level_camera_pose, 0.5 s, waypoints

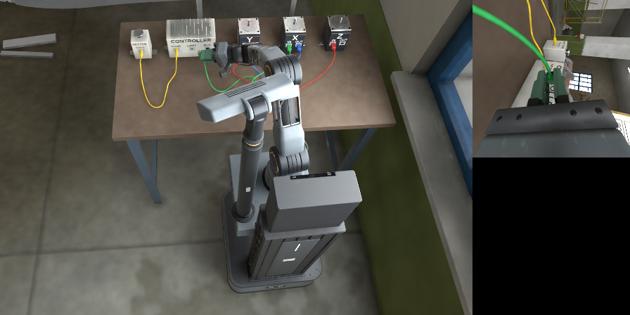R -91 1200 1053, -95 28 14, -29 -95 -11, 12. Base. Camera 2163, 2 89 45, 100 -3 0
R477800513405528514471405489012 B500500500

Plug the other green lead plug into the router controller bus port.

R480813524410503543498400501000
